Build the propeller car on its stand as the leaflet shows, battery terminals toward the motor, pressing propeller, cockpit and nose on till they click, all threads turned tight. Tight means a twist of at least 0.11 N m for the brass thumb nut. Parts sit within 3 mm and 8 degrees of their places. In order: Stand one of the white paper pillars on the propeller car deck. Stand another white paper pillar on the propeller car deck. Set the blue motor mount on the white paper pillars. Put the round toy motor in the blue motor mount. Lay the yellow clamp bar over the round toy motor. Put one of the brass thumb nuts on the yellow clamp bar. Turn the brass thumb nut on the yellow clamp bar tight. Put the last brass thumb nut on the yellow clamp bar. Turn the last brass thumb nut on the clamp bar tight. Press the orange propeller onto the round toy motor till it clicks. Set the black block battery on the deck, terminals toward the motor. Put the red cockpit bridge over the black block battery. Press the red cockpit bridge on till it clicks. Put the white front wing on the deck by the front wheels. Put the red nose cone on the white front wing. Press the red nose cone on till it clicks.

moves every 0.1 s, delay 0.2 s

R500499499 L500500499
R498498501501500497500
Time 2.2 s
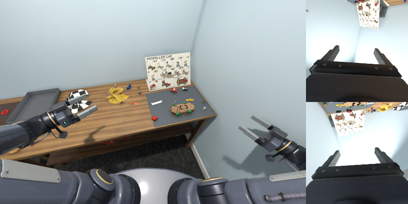C548 R607615321447507584415490448110e598547251 L426592333571507570430513570110e421533251

R495496505502500491500
R490492511503499482500
R486488517504498471500
R481483523506495462500
R478480527506492455500
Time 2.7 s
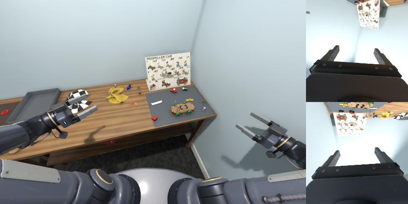C548 R604613325448514584416507447110e594545251 L426593333571507570430513570110e421533250

R477479529506489450500
R477478529506486450500
R477479530505483451500
R477480530503480452500
R477485530501478454500
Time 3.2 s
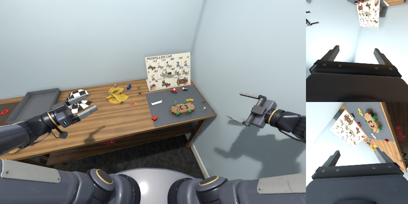C548 R593603340458546578463570439110e574534246 L426593333571507570430513570110e422533250

R477490531500476455500
R477496530498474459500
R477500530497472461500 L500499500
R478504529496473464500
R477505529495471464500
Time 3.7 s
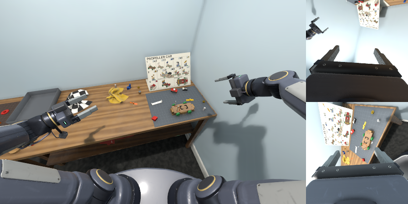C548 R580598356476573563550566443110e573534245 L426593333571507570430513570110e422533250

R478505529493469465500e528518547
R481504527492471470500
R484504524492474474500
R488503517493481481500
R493501509496489489500
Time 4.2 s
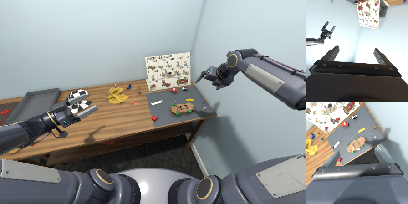C548 R569600372495589546597515481110e587542265 L426593333571507570430513570110e421533250

R497499503498495495500
hold
hold
R500500499
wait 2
R500499498
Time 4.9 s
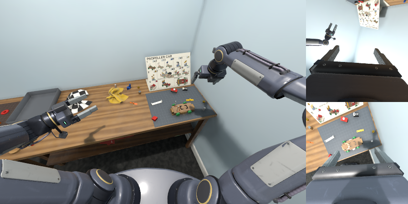C548 R566601376502591540600500495110e587546277 L426593333571507570430513570110e422533250

hold
hold
hold
B504499503
B514496512
L500500500 B528492523
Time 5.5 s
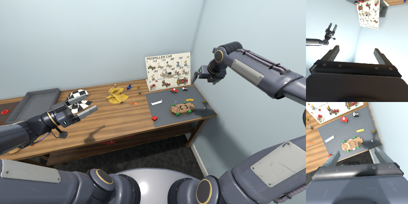C548 R566601375502591540600500495110e587546277 L426593333571507570430513570110e422533250

B541489534
B552486541
B557485546
B561485549
B559486548
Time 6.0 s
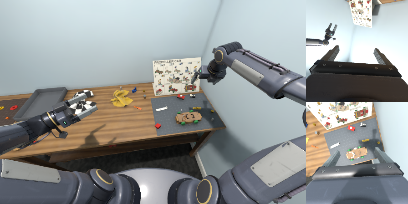C548 R566601376502591541600500495110e587546272 L426593333571507570430513570110e421533249

B552487543
B543489536
B532491527
B519494516
hold
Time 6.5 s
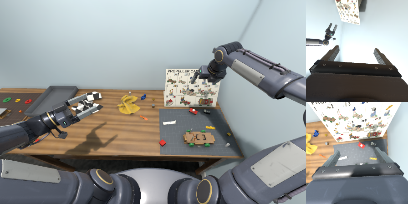C548 R566601375502592540600500495110e587546273 L426593332571507570430513570110e421533249

hold
hold
hold
hold
hold
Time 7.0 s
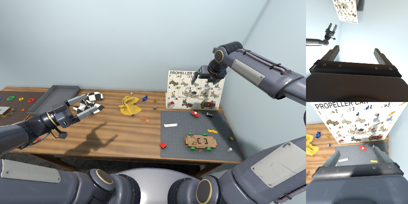C548 R566600375502591541600500495110e587545276 L426593333571507570430513570110e422533250

hold
L501503504502500504460
L503508511504500510460
L506516522507501518460
L509523531509502526500
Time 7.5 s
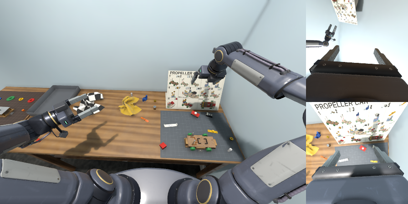C548 R566601375502591540600500495110e587546277 L426594335571509570429509570110e421534251

L511529541511504534460
L511533546513506539460
L511535549514509541460
L512536550513511541467
L512536550512513542500
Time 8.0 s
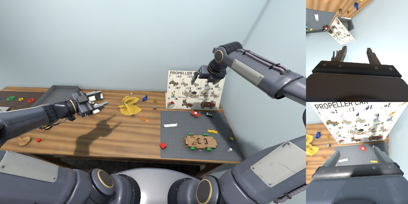C548 R566601375502591540600500495110e587546277 L431608354565533569444459572056e414536257

L511535550511515542500
L511535550509518541500
L510534549507519539500
L511534550506521539500
L511534550505523538500
